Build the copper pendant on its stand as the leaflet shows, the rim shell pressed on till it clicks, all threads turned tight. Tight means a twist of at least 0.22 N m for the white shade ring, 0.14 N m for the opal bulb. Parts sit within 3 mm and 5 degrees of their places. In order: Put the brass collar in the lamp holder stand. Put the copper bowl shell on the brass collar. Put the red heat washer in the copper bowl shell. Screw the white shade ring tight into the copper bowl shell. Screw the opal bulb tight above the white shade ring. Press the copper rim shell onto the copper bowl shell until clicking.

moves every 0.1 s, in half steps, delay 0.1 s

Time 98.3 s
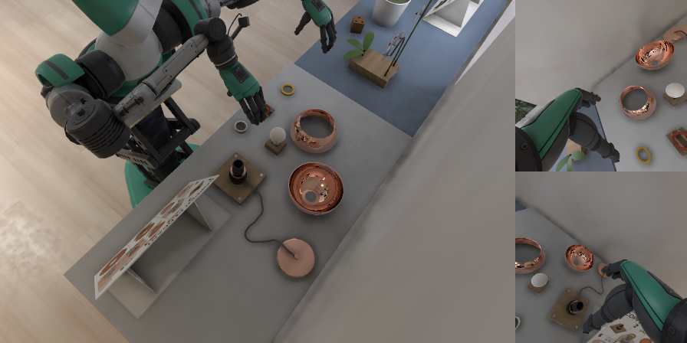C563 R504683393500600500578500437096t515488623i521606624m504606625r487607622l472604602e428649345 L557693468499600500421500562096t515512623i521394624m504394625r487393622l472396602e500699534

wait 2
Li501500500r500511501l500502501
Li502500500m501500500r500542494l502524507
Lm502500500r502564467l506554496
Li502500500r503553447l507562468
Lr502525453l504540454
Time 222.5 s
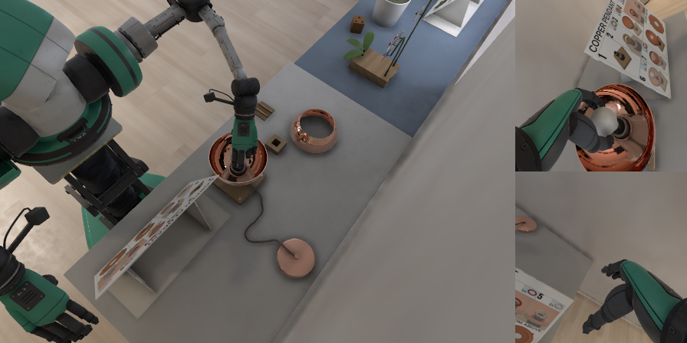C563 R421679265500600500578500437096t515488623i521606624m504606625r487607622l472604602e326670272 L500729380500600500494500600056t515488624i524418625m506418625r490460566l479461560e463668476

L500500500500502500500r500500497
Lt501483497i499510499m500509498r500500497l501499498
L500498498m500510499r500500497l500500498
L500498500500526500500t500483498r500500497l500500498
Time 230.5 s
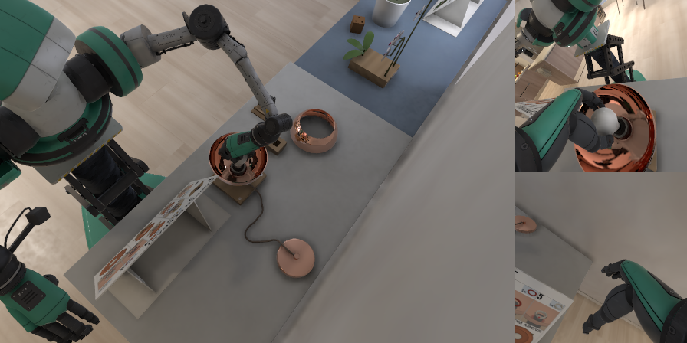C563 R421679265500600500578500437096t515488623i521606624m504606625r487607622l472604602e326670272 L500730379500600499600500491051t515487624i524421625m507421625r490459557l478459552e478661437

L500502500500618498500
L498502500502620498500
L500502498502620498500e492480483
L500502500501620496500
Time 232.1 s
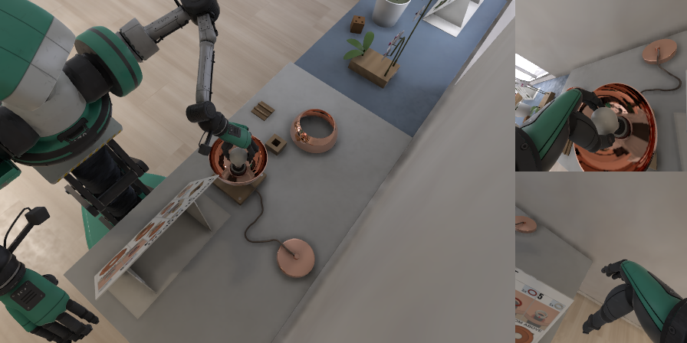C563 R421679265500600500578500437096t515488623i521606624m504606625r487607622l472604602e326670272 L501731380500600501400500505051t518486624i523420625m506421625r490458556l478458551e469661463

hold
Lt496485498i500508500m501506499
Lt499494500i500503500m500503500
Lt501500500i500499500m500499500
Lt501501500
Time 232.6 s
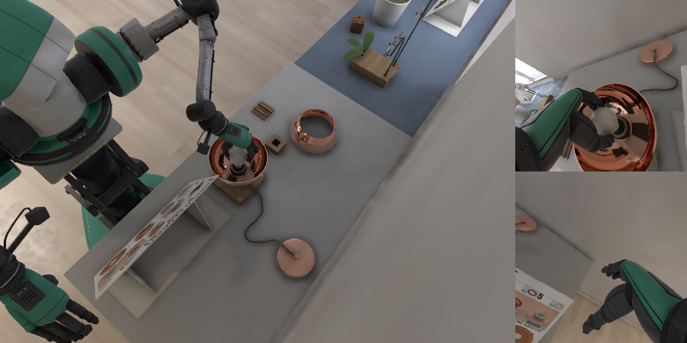C563 R421679265500600500578500437096t515488623i521606624m504606625r487607622l472604602e326670272 L501731379500600500400500506052t516487625i523420626m506421625r490457556l478458551e469661464

Lt501501500i500498500m500498500
Lt501502500i500498500m500498500
Lt500505500i500495500m500496500
Lt499507500i500494500m500494500r500502504l500500503
Lt498505500r500501504l501502505
Lm501497500r500502507l501503506
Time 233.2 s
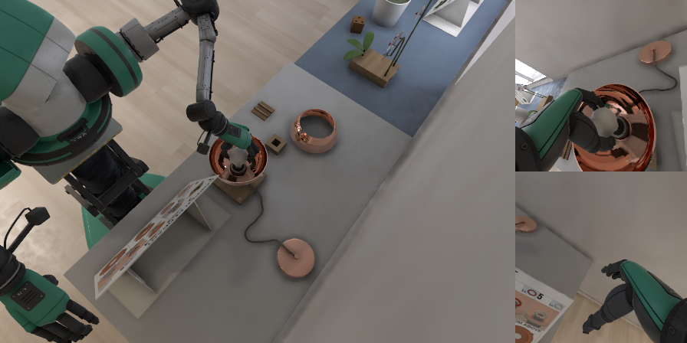C563 R421679265500600500578500437096t515488623i521606624m504606625r487607622l472604602e326670272 L501731379500600500400500507062t517492625i523415625m506416625r490458557l478458551e469661464

Lt499500500l500502503
Lr500501505l500500502
Lm500499500r500500502l500500502
Lr500500502
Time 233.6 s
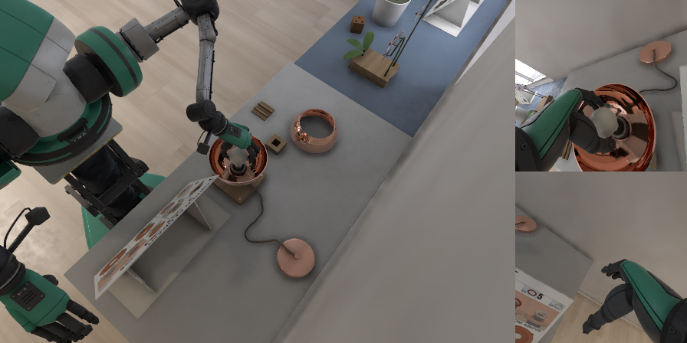C563 R421679265500600500578500437096t515488623i521606624m504606625r487607622l472604602e326670272 L501731379500600500400500507067t515495625i523412625m507413625r490460564l478460557e469661464

hold
Ll500500501
Lt500496500i500504500m500505500l500501501
Lt500490500i500510500m500510500
Lt500489500i500512500m500512500
Lt500495500i500506500m500502500
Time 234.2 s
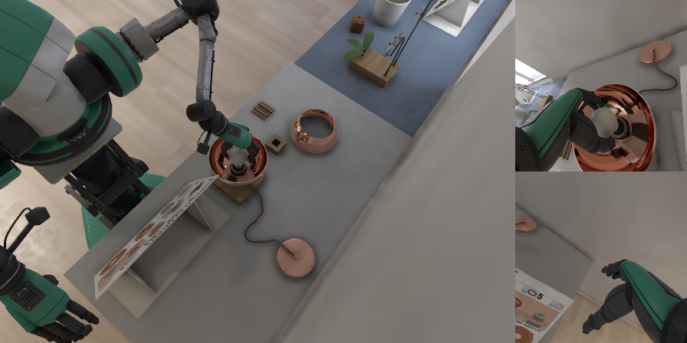C563 R421679265500600500578500437096t515488623i521606624m504606625r487607622l472604602e326670272 L501731379500600500400500507060t515491625i523416625m506416625r490460566l478461559e469661464

Lt500497500i500501500m500501500
Lt500489499i500503500m500504499r500500497l501499498
Lt501483497i499506499m500508498
Lt501484498i499507499l501499497
L500498500500508500500t501482497i499510498m500510498r500500497l501500497
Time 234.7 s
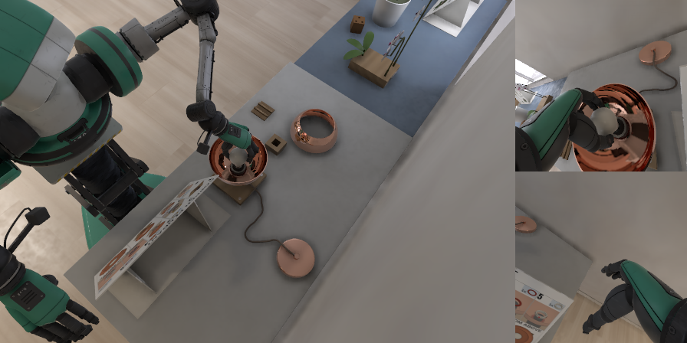C563 R421679265500600500578500437096t515488623i521606624m504606625r487607622l472604602e326670272 L501731379500600500400500507051t515486625i524420626m506420625r490460564l479461558e469661464

L500498500500528500500i499510499
L500498502498546500500r500500497l500500498
L500498500498554498500t498482497r500500497l500500498
L500498500500548498500
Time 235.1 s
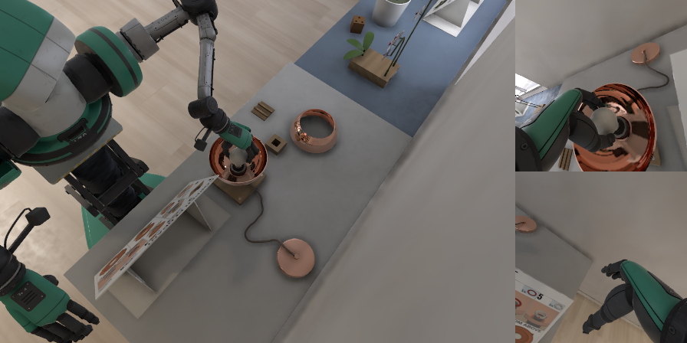C563 R421679265500600500578500437096t515488623i521606624m504606625r487607622l472604602e326670272 L501731379499600500403499523050t519486624i523421625m506421625r491460561l479460555e467665469

L500498498500530498500t492482497r500499497l500499498
Lt489482497l500499498
hold
L500498502t488482497i500508499r499499499l500499498
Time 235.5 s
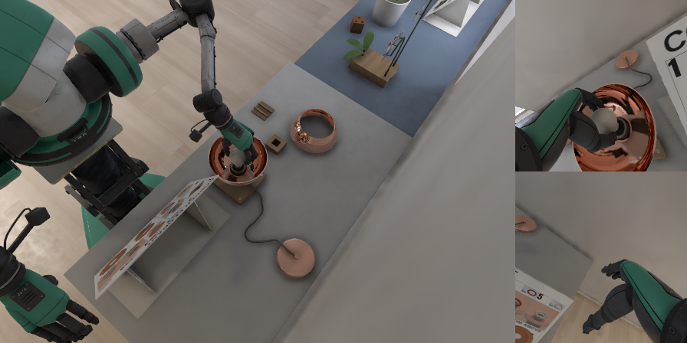C563 R421680264500600500578500437096t515488623i521606624m504606625r487607622l472604602e326670272 L501731379500600500410500543049t522486624i523422625m505422625r491459558l479460553e465671474

Lt491485498i500507499m501507499l500499499
Lt495494500i500503500m500503500
Lt500501500i500499500m500499500r501501501l500501501
L500498502t500501500l500501501
Lt500502500i500498500m500498500
Lt499502500i500498500m500498500
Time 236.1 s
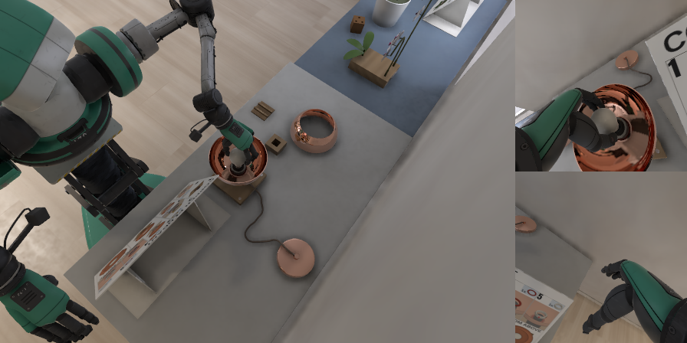C563 R421679265500600500578500437096t515488623i521606624m504606625r487607622l472604602e326670272 L501731379501600500410501543052t523488625i523420626m505420625r491459557l478459552e465671474

Lt499504500i499495500m500496500
Lt496506500i500493500m501493500r499500503l500500503
Lt495505500r499501504l501501503
Lt495503500l500501502
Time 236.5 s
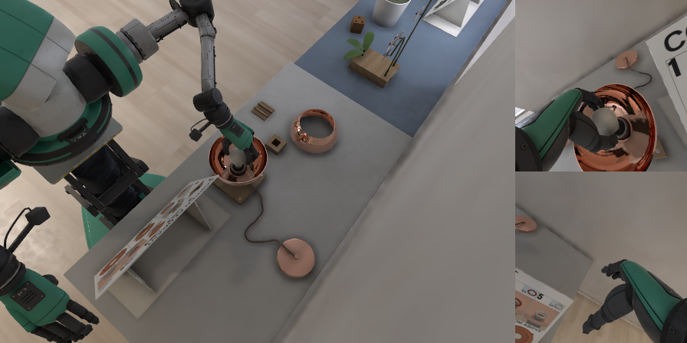C563 R421679265500600500578500437096t515488623i521606624m504606625r487607622l472604602e326670272 L501731379500600500410501544061t521491625i523415626m505416625r491460558l478460553e465671474

Lt496501500r500500505l501502503
hold
Ll501501503
Lr500500502
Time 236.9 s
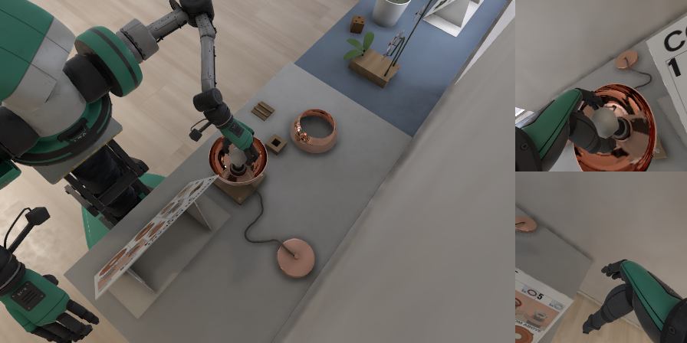C563 R421679265500600500578500437096t515488623i521606624m504606625r487607622l472604602e326670272 L501731379500600500410500544067t516494625i523412626m506413625r490460564l479462557e465671474

hold
Ll500499501
L500500500500484502500
L498500500500442502500e523448446
L498500500500402502500l500500501
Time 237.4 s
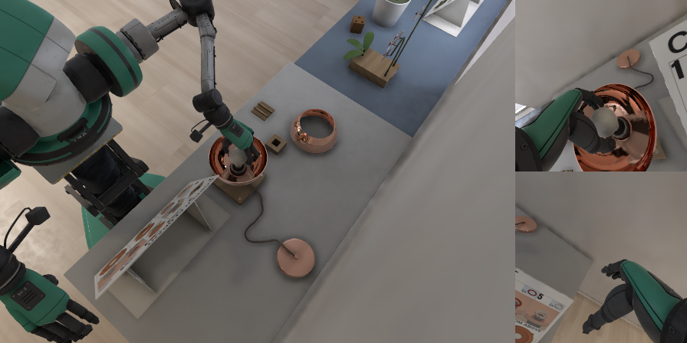C563 R421679265500600500578500437096t515488623i521606624m504606625r487607622l472604602e326670272 L501731379500600500407500537067t516494625i523412626m506413625r490460566l479461559e465670474

L500500498500384500500
L499500496502380500500e530432371
L500500498502380502500
L498500498502380502500
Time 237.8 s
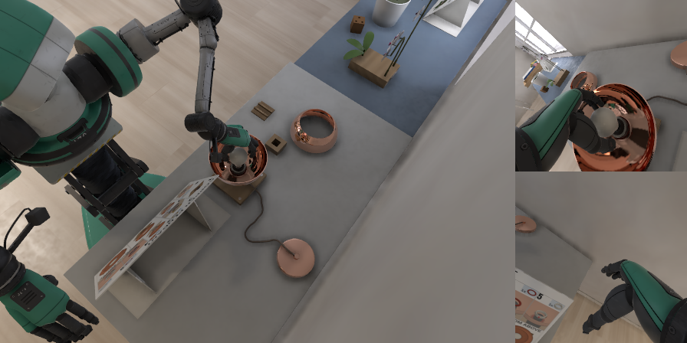C563 R421680265500600500578500437096t515488623i521606624m504606625r487607622l472604602e326670272 L501731379500600499408500460067t515494625i523412626m506413625r490460566l479461560e472655453

L500498500502380500500e515492403
L500498500502380502500
L500500500500380502500
L500500498500380502500e511524452
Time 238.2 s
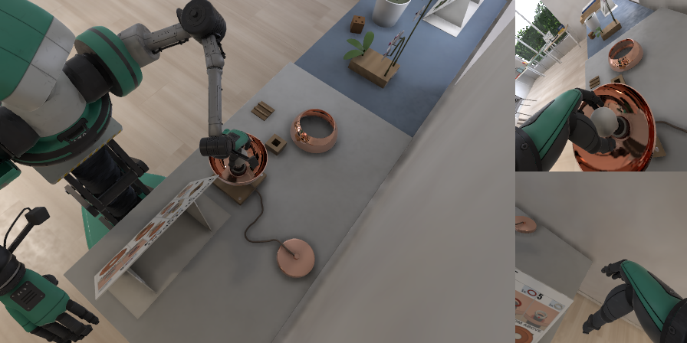C563 R421679265500600500578500437096t515488623i521606624m504606625r487607622l472604602e326670272 L501731379500600500467500406067t515494625i523412626m506413625r490460566l479461560e475653433

L500500500500380502500
L500500500500380502500
L500500502500382502500e510526499
L500492502500398502500
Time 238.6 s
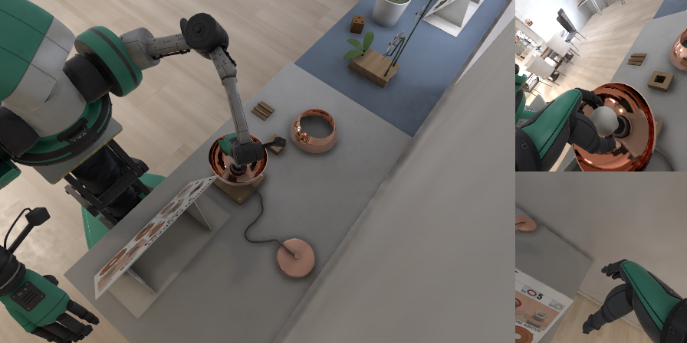C563 R421679265500600500578500437096t515488623i521606624m504606625r487607622l472604602e326670272 L500731379500600500547500412067t515494625i523412626m506413625r490460566l479461560e477657426

L500472502500440500500
L502452502500474500500
L508436503500484502500
L517434506501472504500t500496500i500503500m500504500
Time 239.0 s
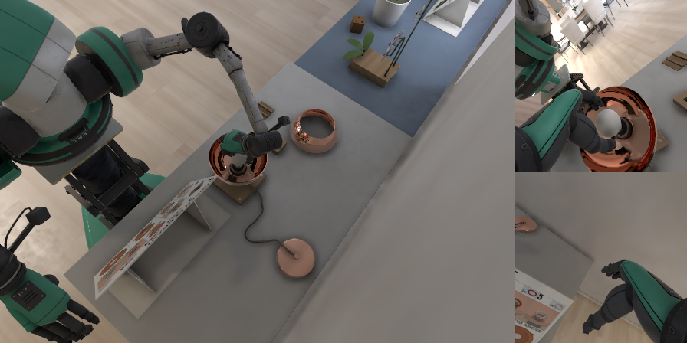C563 R421679265500600500578500437096t515488623i521606624m504606625r487607622l472604602e326670272 L501725379500600500577500436067t515494625i523412626m506413625r490460566l479461560e477658428

L529442508503452506500t500491500i500509500m500510500
L540456511503438508500t500489500i500511500m500512500e504510501
L548472513503430508500t499489500i500511500m500512500e510522501
L551486515503428510500t499490500m500505500
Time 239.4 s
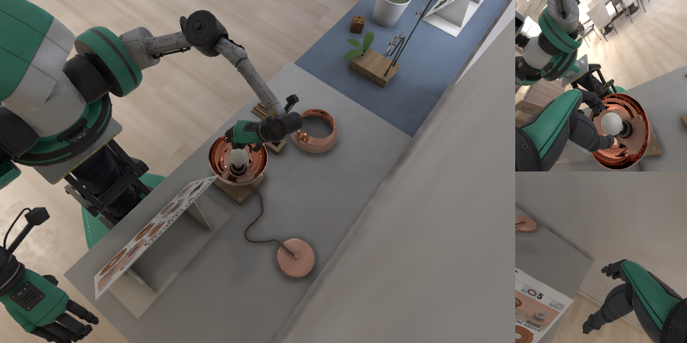C563 R421679265500600500578500437096t515488623i521606624m504606625r487607622l472604602e326670272 L507714381495600501594505466049t516486625i523422626m506423625r490460566l479461560e477657428

L551502517501428510500t500496500i500505500m500505500
L551508515499430508500t500497500i500504500
L553516517499430508500i500502500m500502500
L555522519499430508500t500493499i500504499m500504499r500499499l500500499
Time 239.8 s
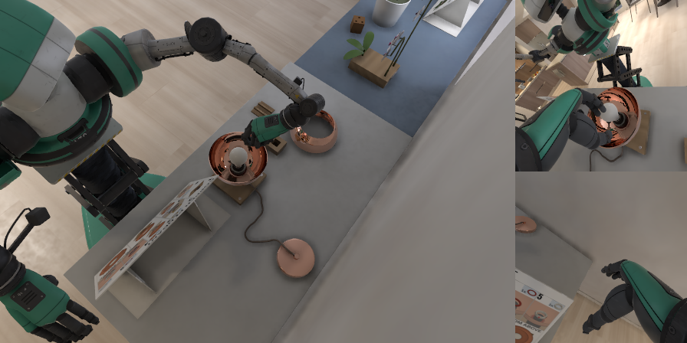C563 R421679265500600500578500437096t515488623i521606624m504606625r487607622l472604602e326670272 L517714384489599498598511515036t515479625i523428626m506429625r490460566l479461560e479662429

L555526519497428506500t500499500i500501500m500501500r500499500l501500500
L555528519495428507500t500499500l501500500
L555528519495428507500r500500501l500500501
L555530519495430505500m500499500
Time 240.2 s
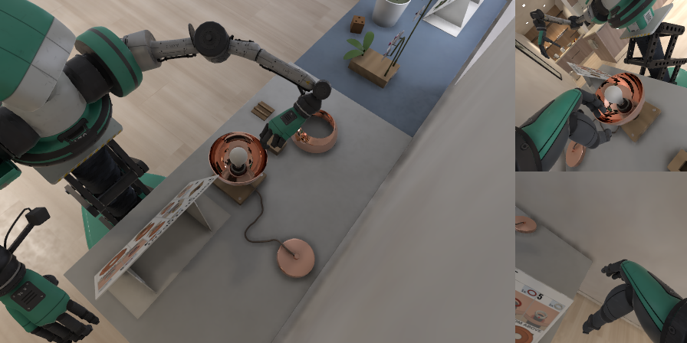C563 R421679265500600500578500437096t515488623i521606624m504606625r487607622l472604602e326670272 L528719387486599490578517560032t515477625i523430626m506430625r490459566l479461559e480668433

L553530519493430505500
L553530519492428503500
L553528519490428503500
L553528517490428501500
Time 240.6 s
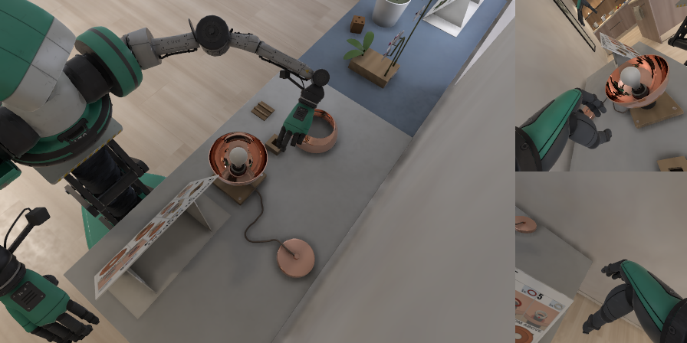C563 R421679265500600500578500437096t515488623i521606624m504606625r487607622l472604602e326670272 L539725391490597480540522589032t515477625i523430626m506430625r490460566l479461560e480671443

L551530517490428499500
L551530517492428499500
L551530517492430497500
L549528515491430495500
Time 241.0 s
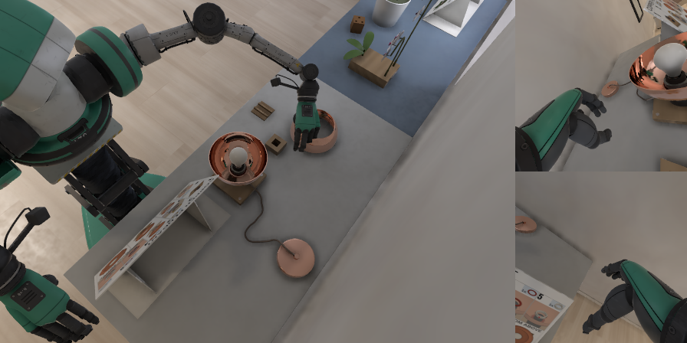C563 R421679265500600500578500437096t515488623i521606624m504606625r487607622l472604602e326670272 L550731394500596472493528596032t515477625i523430626m506429625r490460566l479461560e476672457

L548528513491430495500
L544526512493436495500
L534520509495450495500
L521514505497466494500
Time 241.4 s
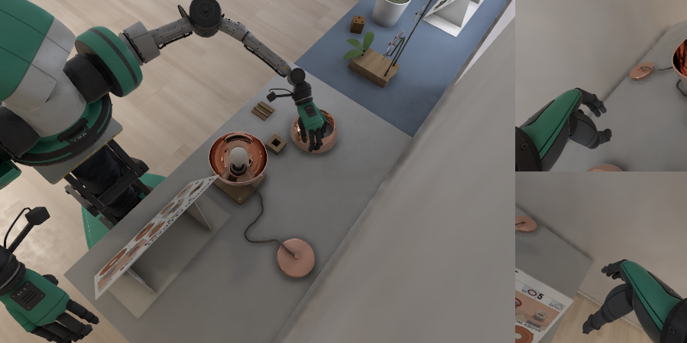C563 R421679265500600500578500437096t515488623i521606624m504606625r487607622l472604602e326670272 L560737397516594471452533581032t515477625i523430626m506429625r490460566l479461560e472673465

L510506501497482496500
L502502498500494498500
hold
L498498498
